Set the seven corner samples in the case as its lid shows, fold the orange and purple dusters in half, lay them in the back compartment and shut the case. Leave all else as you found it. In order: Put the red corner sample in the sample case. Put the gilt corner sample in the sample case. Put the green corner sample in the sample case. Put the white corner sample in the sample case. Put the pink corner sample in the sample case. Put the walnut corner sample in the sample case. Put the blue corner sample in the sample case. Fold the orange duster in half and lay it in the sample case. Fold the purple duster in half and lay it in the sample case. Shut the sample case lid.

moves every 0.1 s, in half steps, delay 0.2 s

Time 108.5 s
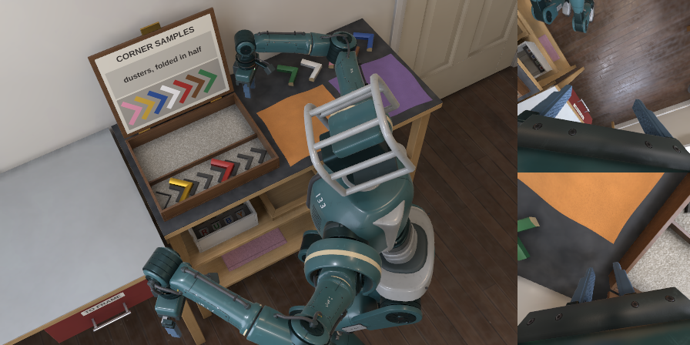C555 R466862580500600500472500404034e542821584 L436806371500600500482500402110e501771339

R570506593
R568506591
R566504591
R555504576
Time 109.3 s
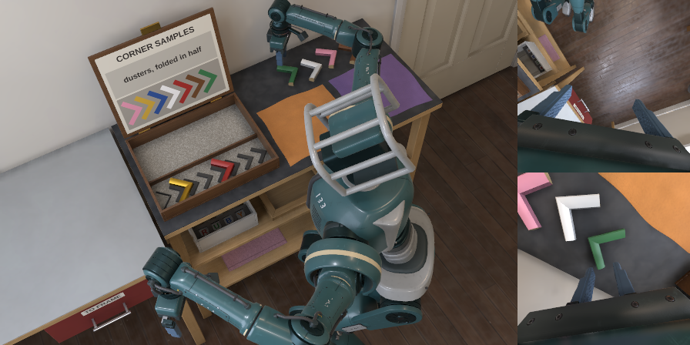C555 R494864618500600500473500404034e560818583 L436806371500600500482500402110e501771339

hold
R500502500500498500500
R500518500
R500538500
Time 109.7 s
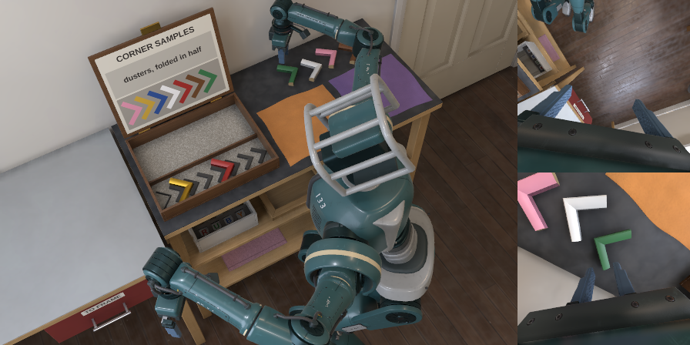C555 R495864619500600500473500404034e560818583 L436806371500600500482500402110e501771339

R500548498
R500548498
R500542500
R500532500
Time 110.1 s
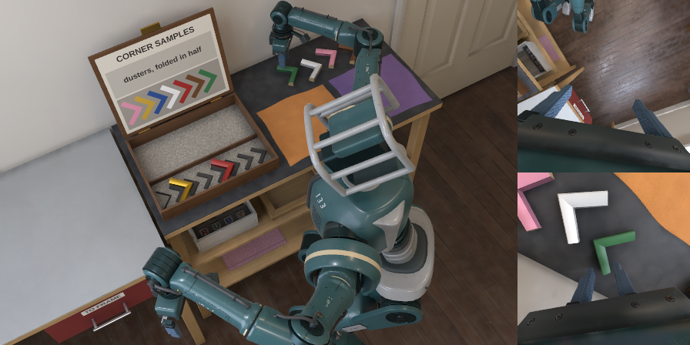C555 R495870619500600500474500403034e561818583 L436806371500600500482500402110e501771339

R500518500
hold
hold
R500500500500500500475
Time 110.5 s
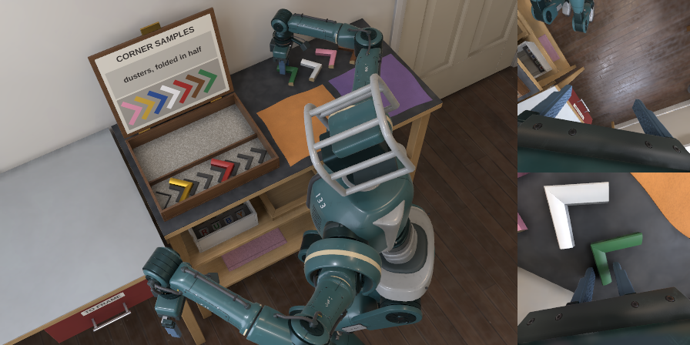C555 R495877619500600500474500403034e561818583 L436806371500600500482500402110e501771339

hold
hold
hold
hold
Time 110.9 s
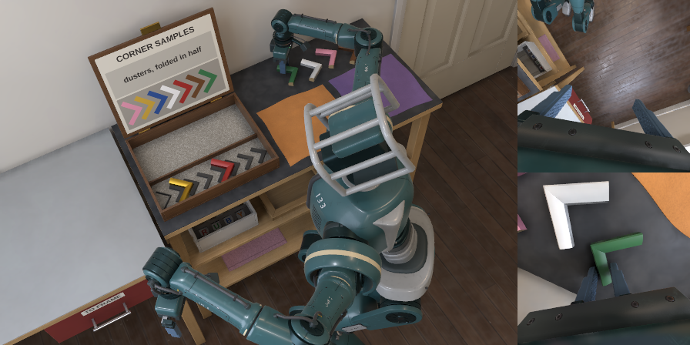C555 R495877619500600500474500403025e561818583 L436806371500600500482500402110e501771339

hold
R500494500
R498470500
R498442496
R492420477
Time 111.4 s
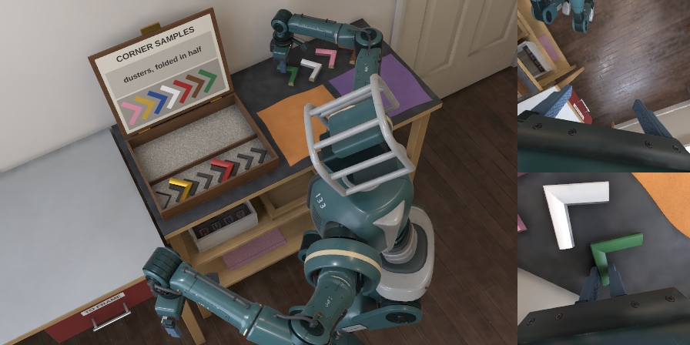C555 R495877619500600500474500403017e561818583 L436806371500600500482500402110e501771339

R483414455
R471436428
R465468405
R460490391498502500500
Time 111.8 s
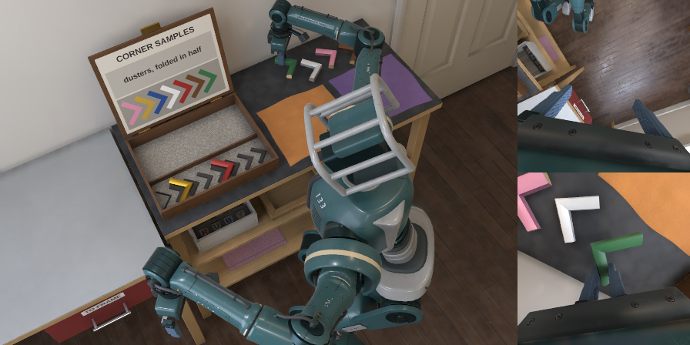C555 R493862614500600500474500403017e561817583 L436806371500600499482500402110e501771339

R460498391
R458500389
R458502387
R460502389498502498500e454508505
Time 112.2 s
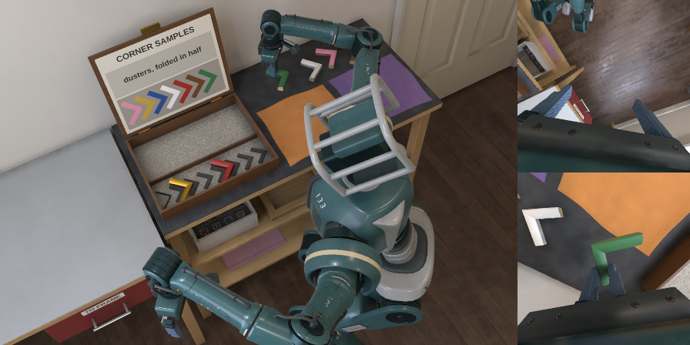C555 R486858594500600501473501404017e559818583 L436806371500600499482500402110e501771339

R460500391e444504504 Le500496500
R458500389e436506503
R458500389498500500500e428508499
R460500391498502500500e422506494
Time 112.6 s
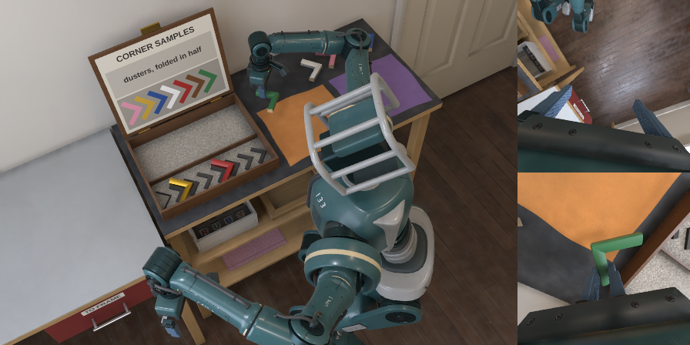C555 R477858571500600501472501404017e549819584 L436806371500600499482499402110e501770339

R460500389498502500500
R460502391
R461506395
R470518416
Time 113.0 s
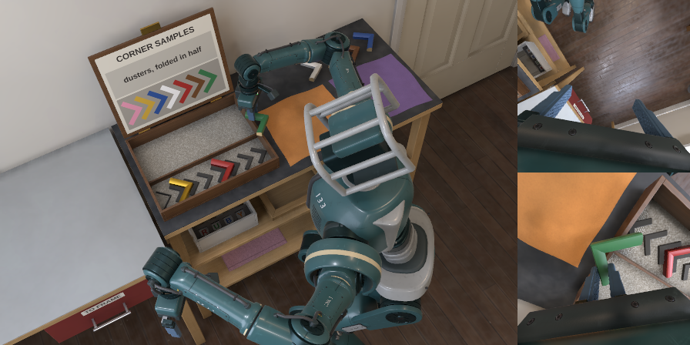C555 R469858548500600501471501404017e532821583 L436806371500600499482500402110e501770339

R480526442
R490518471498502500500
hold
R500500500500500500500
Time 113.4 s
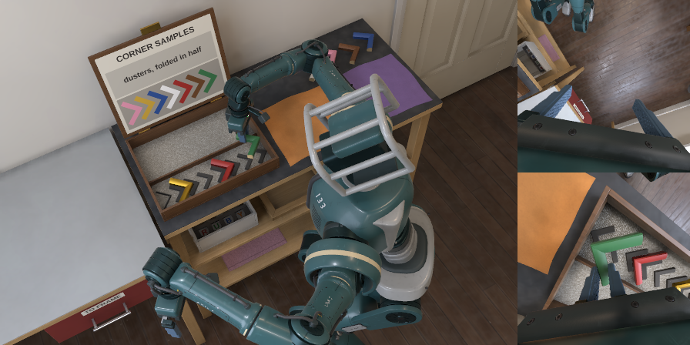C555 R462861530500600500471500404017e517823578 L436806371500600499482500402110e501770339

hold
R500504502
R500524502502500500500
R502548502504500500500
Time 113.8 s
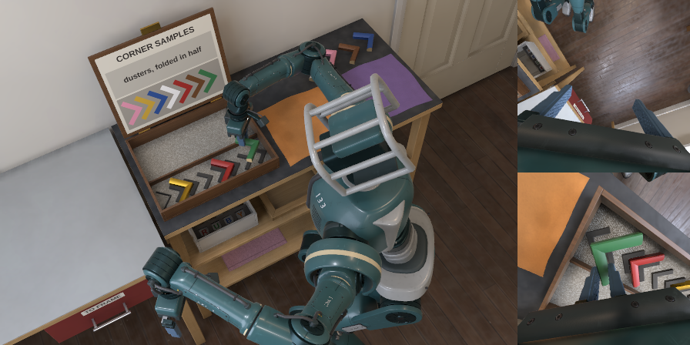C555 R462862529500600500471500404017e516824578 L436806371500600499482500402110e501770339

R504556500
R502552500502500502500
R500538500
R500526500500500500510
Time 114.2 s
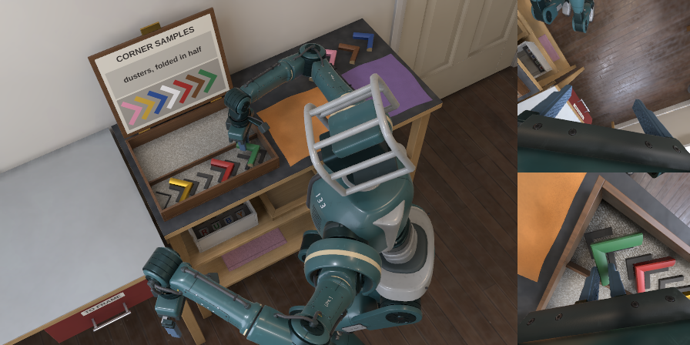C555 R462868529500600502471502404017e517826578 L436806371500600500482500402110e501770339

R500512500500500500507
hold
R502502500
R502498502
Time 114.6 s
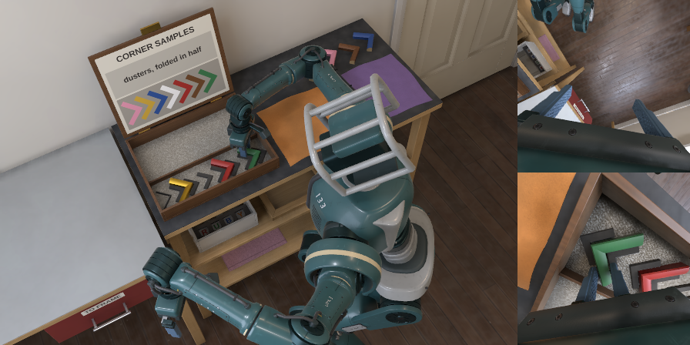C555 R462876529499600502471502404026e518828578 L436806371500600500482500402110e501770339

R502474502
R504444504500500500510e502474504
R514422523
R527422548500502500500
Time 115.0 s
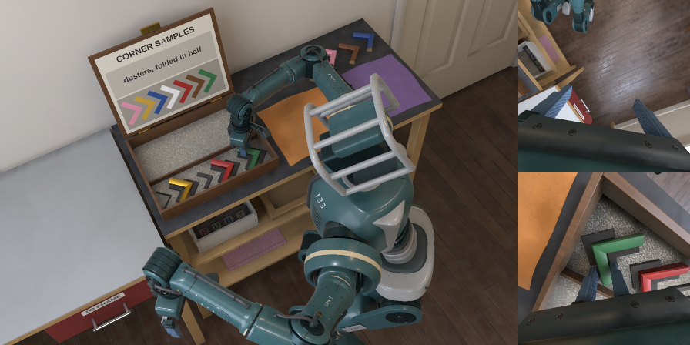C555 R462874529499600502471502404024e518828578 L436806371500600499482500402110e501770339

R541450573
R552480590500504500500
R557500600500506500500
R557504602
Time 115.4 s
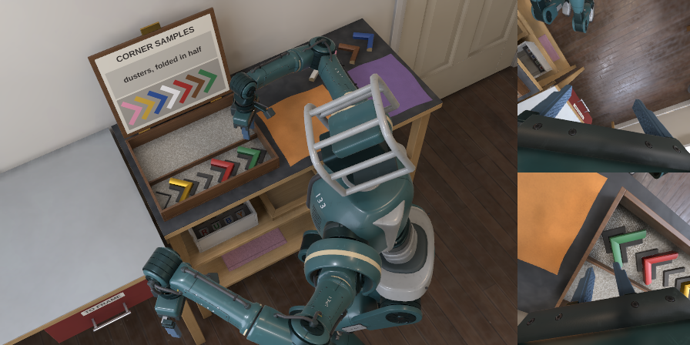C555 R467860538499600502470502405034e526822581 L436806371500600500482500402110e501770339

R557506600500504500500
R557508600500504500500
R557506600500506500500
R557506600
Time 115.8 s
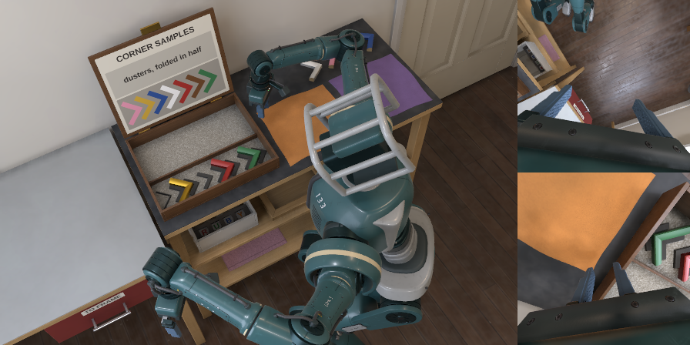C555 R479860559499600501467501406034e549820584 L436806371500600500482500402110e501770339

R557506598500504498500
R557508598500506498500
R557508600500506500500e551496486
R557506600502504500500
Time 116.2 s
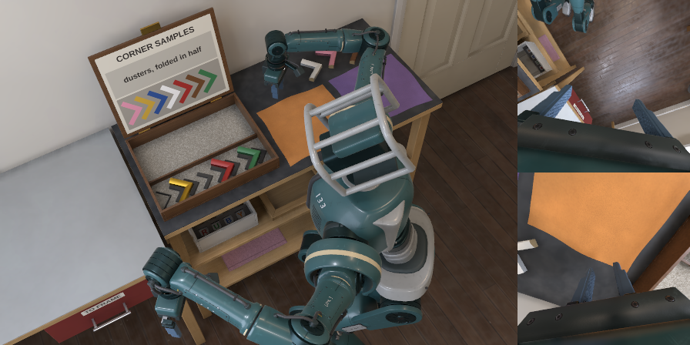C555 R491861580500600501464500407034e566817582 L436806371500600500482500402110e501770339

R557506600502504500500
R559508598502504500500
R559506598500506500500
R555506596
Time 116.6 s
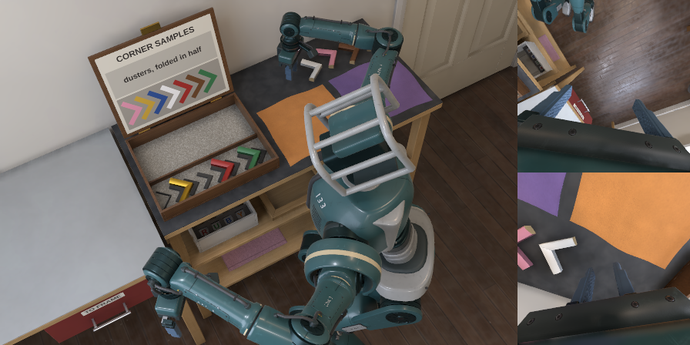C555 R502863598500600500461500408034e575815579 L436806371500600500482500402110e501770339

R546506582502504498500
R534504561
R518502531502502500500
R505500510
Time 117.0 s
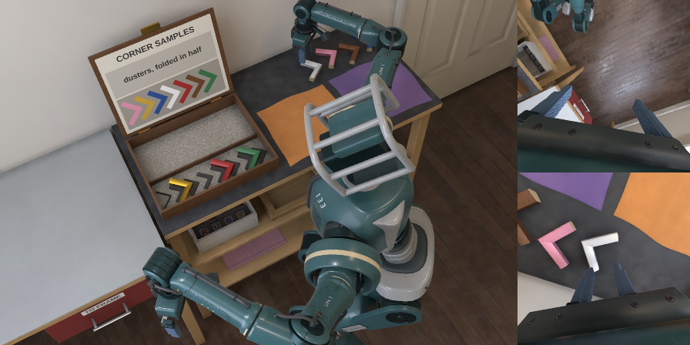C555 R515864620500600499458500409034e577814578 L436806371500600500482500402110e501770339

hold
hold
hold
hold
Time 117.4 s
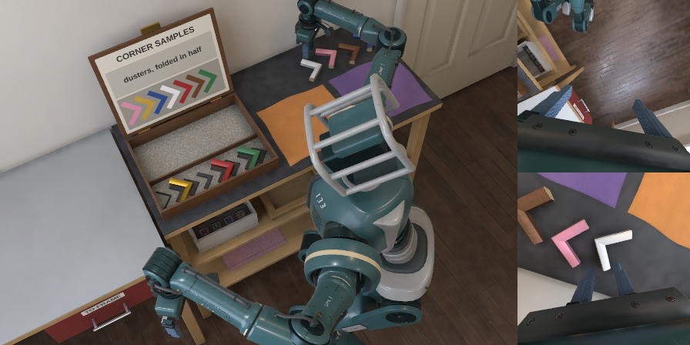C555 R517864624500600500457500410034e576814578 L436806371500600500482500402110e501770339

R498518500
R498538500
R498548500500498500500
R500546500
R500538500
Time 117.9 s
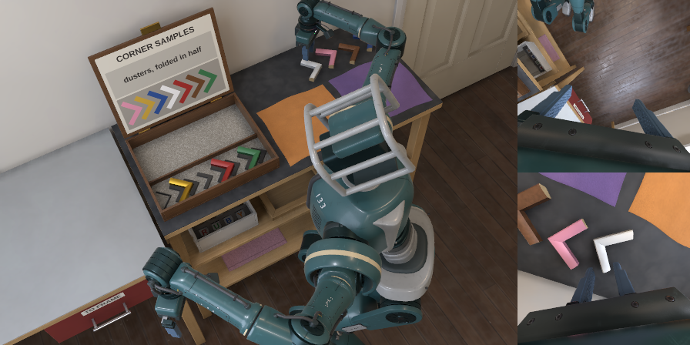C555 R517868624500600500457500410034e576814578 L436806371500600500482500402110e501770339

R500530500
R500518500
Re502510500
hold
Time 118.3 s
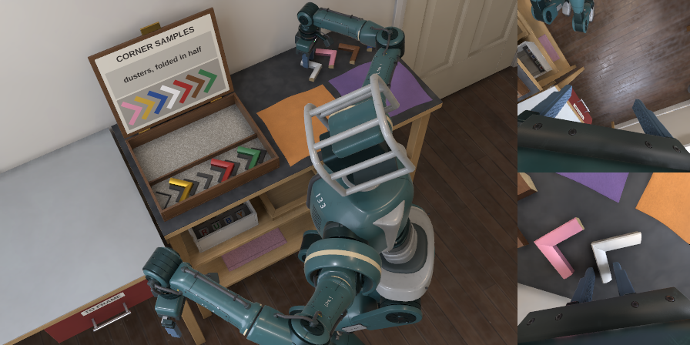C555 R516876624500600500458500409034e576814578 L436806371500600500482500402110e501770339

R498498500500500500475
R500500500
hold
hold
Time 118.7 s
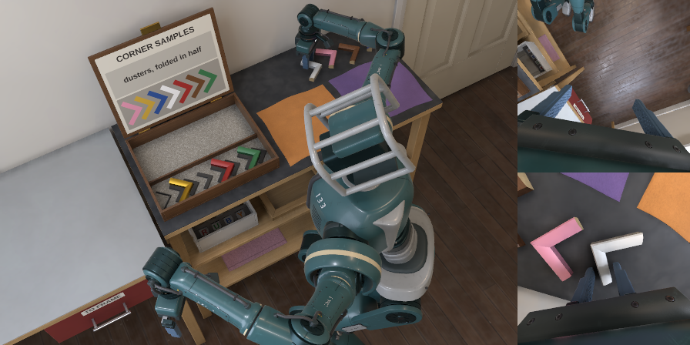C555 R516877623500600500458500409033e576816578 L436806371500600500482500402110e501770339

hold
hold
R500496500
R500472500
R498444496
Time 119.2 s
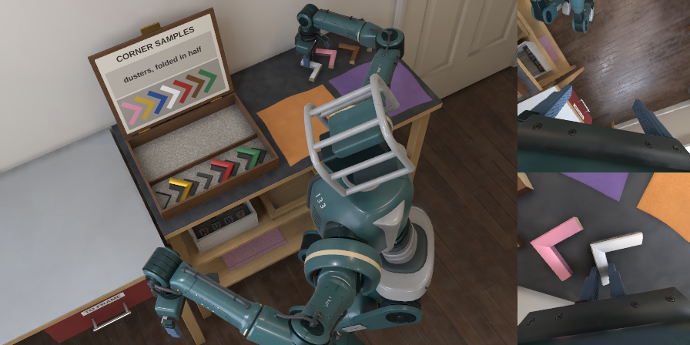C555 R516877623500600500458500409017e576816578 L436806371500600500482500402110e501770339

R487422481
R471416464498498500500
R450436440
R439466421498496500500
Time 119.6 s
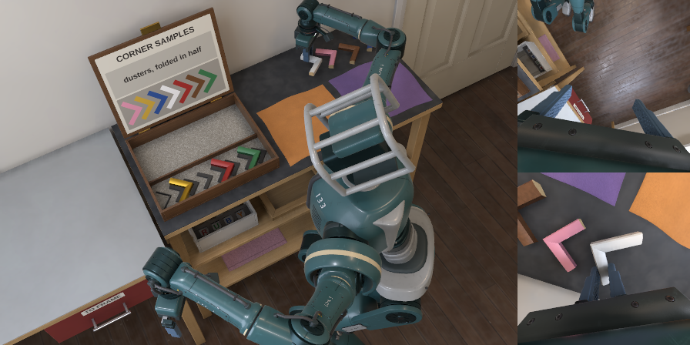C555 R516867622500600500457500410017e577815578 L436806371500600499482500402110e501770339

R432488413
R430498411498496500500
R428502409
R430500409498496500500
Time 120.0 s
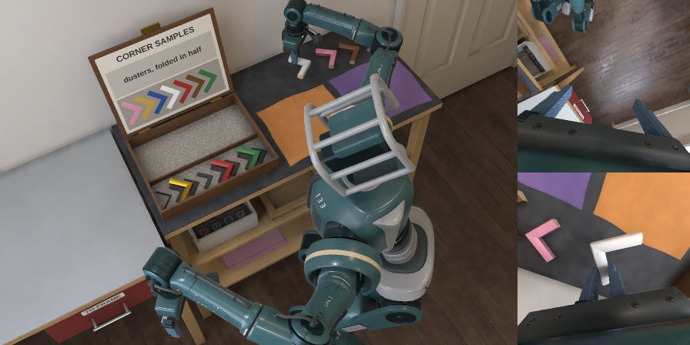C555 R506858610500600500459500409017e573815580 L436806371500600499482500402110e501770339

R430500409
R430500411500496500500
R428502409
R430500409498496500500
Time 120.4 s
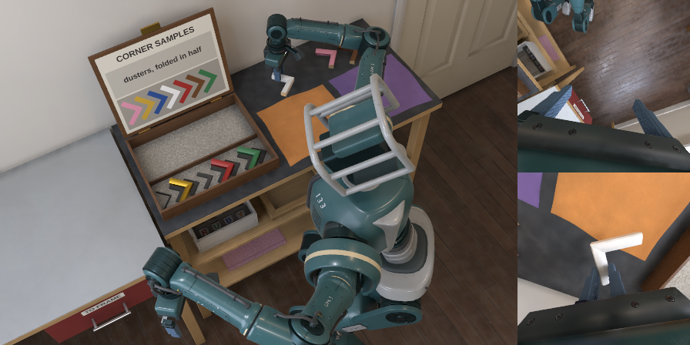C555 R489858589500600500462500408017e563817583 L436806371500600499482500402110e501770339

R430500409
R430500411498496500500e410508500
R428500409e406504493
R428500409500498500500
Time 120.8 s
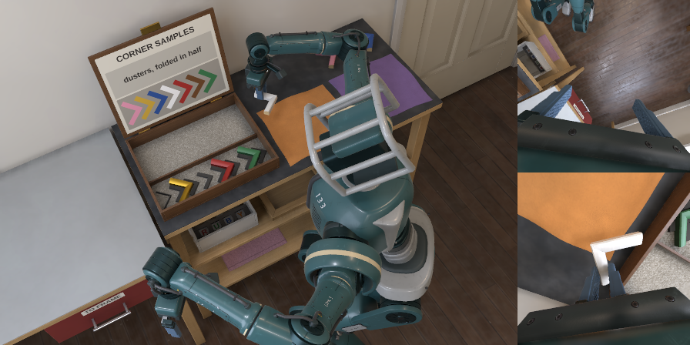C555 R477858572500600500464500407017e546821584 L436806371500600499482500402110e501770339

R430500411500498500500
R430500411500496500500
R432500411
R432500409500496500500
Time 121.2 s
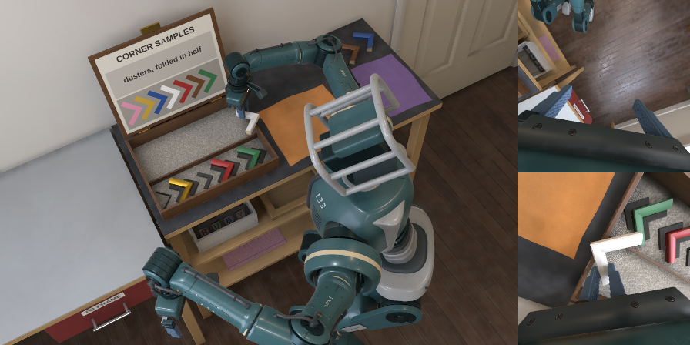C555 R460858551500600500465500406017e526822581 L436806371500600499482500402110e501770339

R430500409
R430500409498496502500e412494444
R430502411498496502500
R434506415500496502500
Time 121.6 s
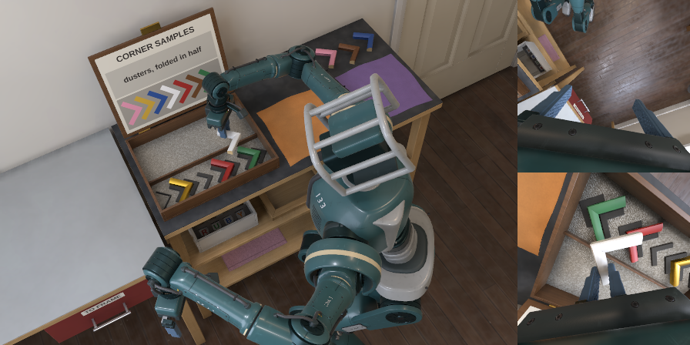C555 R448858534501600501468501405017e505823572 L436806371500600499482499402110e501770339

R449518432
R465524453
R483518479
hold
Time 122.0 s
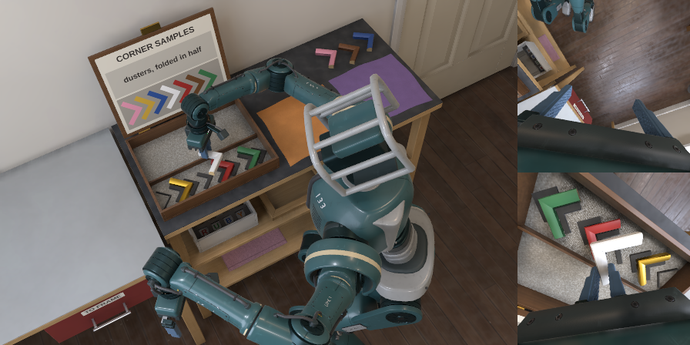C555 R432860515500600500470500405017e490823559 L436806371500600499482500402110e501770339

R500502500
hold
hold
hold
R498524502504500500500
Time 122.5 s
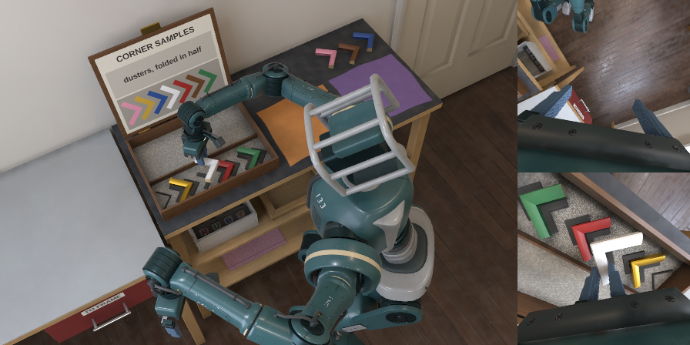C555 R430862512500600500470500405017e488824557 L436806371500600499482500402110e501770339

R498548502506500500500
R498556500
R498548500502498502500
R500538500
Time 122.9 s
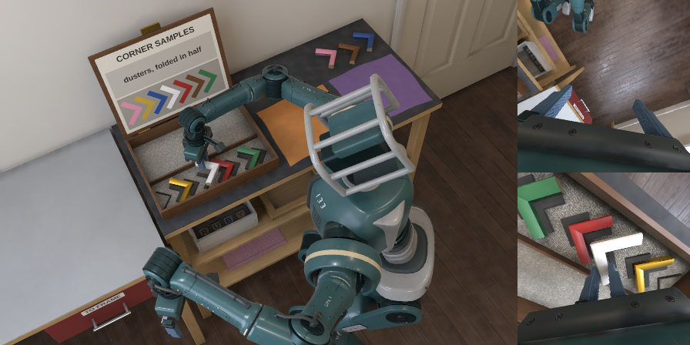C555 R430869512500600503470502405017e488826557 L436806371500600500482500402110e501771339

R500524500502500500510
R500512500500502500507
R500504500
R500500502500500500500
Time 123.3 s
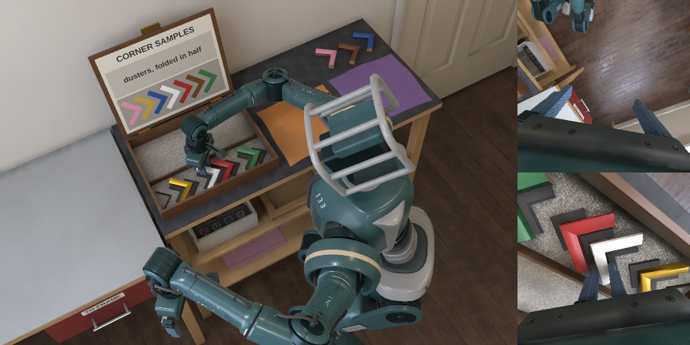C555 R430875512499600503471503404023e488829557 L436806371500600500482500402110e501771339

R500496502
R500472502
R504442504500500500510e500470504
R521424522e515460521
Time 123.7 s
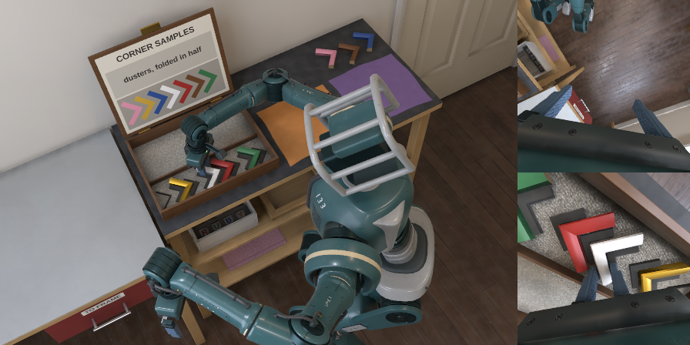C555 R430875512499600503471503404024e489830557 L436806371500600500482500402110e501771339

R539422545
R555448568500498500500
R566478583
R574498591498498498500
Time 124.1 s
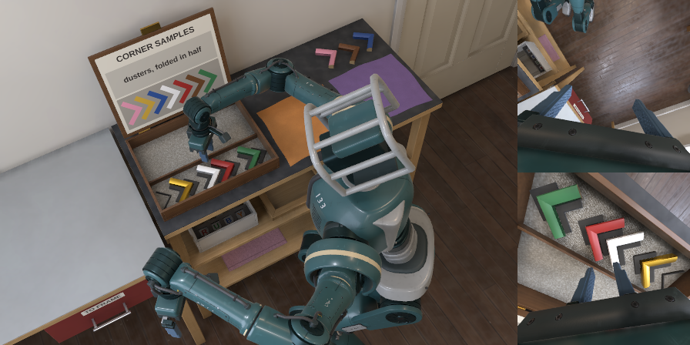C555 R434862517499600503470503405034e492823561 L436806371500600500482500402110e501770339

R574504589
R574506589500498500500
R574506589500498500500
R574504589
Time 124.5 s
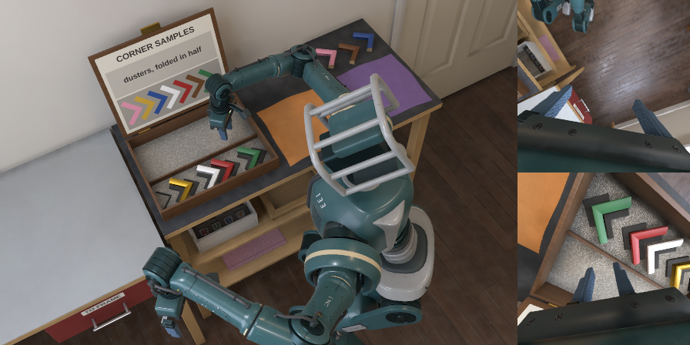C555 R450859537499600503472502404034e509823574 L436806371500600500482500402110e501770339

R576504592500498498500
R574504589
R574504591500498500500
R574504591
